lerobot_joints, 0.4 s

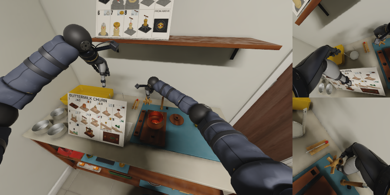R joints 70 14 -63 52 41 -63 34, 756 -121 147, 1 -1 -100, 100 4 1, 8, tips 15 31 124, 16 64 125, 6 44 65, -10 41 57, -21 40 52. L joints 93 29 -63 90 60 -98 51, 616 125 405, 0 0 -100, -100 0 0, 96, tips 15 12 123, 21 -106 124, 4 -106 125, -13 -107 122, -28 -104 102. Torso joints 705. Base. Camera 135 -13 648, 77 -12 -63, -15 -99 0
{"right_j1.pos": 70.5, "right_j2.pos": 14.2, "right_j3.pos": -62.9, "right_j4.pos": 52.3, "right_j5.pos": 41.1, "right_j6.pos": -62.9, "right_j7.pos": 33.7, "right_grip.pos": 8, "right_thumb_x.pos": 14.9, "right_thumb_y.pos": 31.1, "right_thumb_z.pos": 124.1, "right_index_x.pos": 15.9, "right_index_y.pos": 63.9, "right_index_z.pos": 125.1, "right_middle_x.pos": 6.5, "right_middle_y.pos": 43.8, "right_middle_z.pos": 65.0, "right_ring_x.pos": -9.6, "right_ring_y.pos": 40.6, "right_ring_z.pos": 57.3, "right_little_x.pos": -21.2, "right_little_y.pos": 39.6, "right_little_z.pos": 52.3, "left_j1.pos": 93.0, "left_j2.pos": 29.1, "left_j3.pos": -62.7, "left_j4.pos": 89.8, "left_j5.pos": 60.5, "left_j6.pos": -97.9, "left_j7.pos": 51.4, "left_grip.pos": 100, "left_thumb_x.pos": 15.1, "left_thumb_y.pos": 12.0, "left_thumb_z.pos": 123.1, "left_index_x.pos": 21.1, "left_index_y.pos": -105.7, "left_index_z.pos": 124.2, "left_middle_x.pos": 4.0, "left_middle_y.pos": -106.2, "left_middle_z.pos": 125.3, "left_ring_x.pos": -12.5, "left_ring_y.pos": -106.9, "left_ring_z.pos": 121.5, "left_little_x.pos": -28.1, "left_little_y.pos": -104.4, "left_little_z.pos": 102.2, "t1.pos": 704.8, "forward.pos": 0.0, "left.pos": 0.0, "turn_left.pos": 0.0}

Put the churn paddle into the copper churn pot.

{"right_j1.pos": 68.7, "right_j2.pos": 28.3, "right_j3.pos": -61.3, "right_j4.pos": 81.6, "right_j5.pos": 46.8, "right_j6.pos": -73.8, "right_j7.pos": 35.2, "right_grip.pos": 0, "right_thumb_x.pos": 16.1, "right_thumb_y.pos": 47.1, "right_thumb_z.pos": 119.3, "right_index_x.pos": 17.4, "right_index_y.pos": 48.3, "right_index_z.pos": 120.2, "right_middle_x.pos": 6.5, "right_middle_y.pos": 44.3, "right_middle_z.pos": 63.3, "right_ring_x.pos": -10.4, "right_ring_y.pos": 42.4, "right_ring_z.pos": 56.1, "right_little_x.pos": -21.4, "right_little_y.pos": 41.0, "right_little_z.pos": 51.0, "left_j1.pos": 93.0, "left_j2.pos": 29.2, "left_j3.pos": -62.7, "left_j4.pos": 89.9, "left_j5.pos": 60.5, "left_j6.pos": -97.8, "left_j7.pos": 51.5, "left_grip.pos": 100, "left_thumb_x.pos": 15.1, "left_thumb_y.pos": 12.0, "left_thumb_z.pos": 123.1, "left_index_x.pos": 21.1, "left_index_y.pos": -105.7, "left_index_z.pos": 124.2, "left_middle_x.pos": 4.0, "left_middle_y.pos": -106.2, "left_middle_z.pos": 125.3, "left_ring_x.pos": -12.5, "left_ring_y.pos": -106.9, "left_ring_z.pos": 121.5, "left_little_x.pos": -28.1, "left_little_y.pos": -104.4, "left_little_z.pos": 102.2, "t1.pos": 705.3, "forward.pos": 0.0, "left.pos": 0.0, "turn_left.pos": 0.0}
